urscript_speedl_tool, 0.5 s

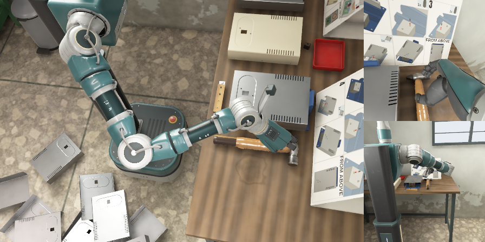R 183 1133 483, 18 93 32, 75 8 -65, 54, tips 15 13 124, 24 81 125, 6 82 125, -10 40 66, -22 39 60. Base. Camera 1244, -11 89 44, 99 12 0

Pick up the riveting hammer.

speedl(in_tool([-0.003, 0.024, 0.030, -0.17, -0.07, 0.67]), a=5)
rq_move(112)
set_thumb([0.000, 0.000, 0.000])
set_index([0.000, 0.000, 0.000])
set_middle([0.000, 0.000, 0.000])
set_ring([0.000, 0.000, 0.000])
set_little([0.000, 0.000, 0.000])
set_base([0.000, 0.000, 0.000])
